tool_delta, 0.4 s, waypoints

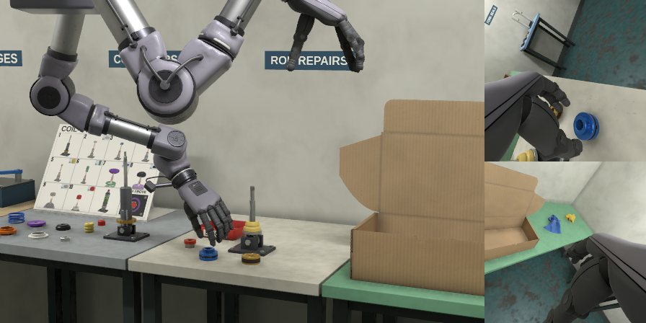R 146 23 1426, 0 100 0, 99 0 11, 96, tips 15 -12 123, 26 105 124, 5 106 125, -16 106 122, -40 102 103. L -84 448 1869, 26 95 18, -56 0 83, 55, tips 15 -12 124, 24 -82 126, 5 -82 125, -14 -82 122, -35 -82 110. Base. Camera 1286, 0 14 99, 100 0 0

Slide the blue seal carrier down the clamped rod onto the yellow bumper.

R500500500500500500500 L504502512500500500500t500500500i500500500m500501500r500500500l499500500 B500500500
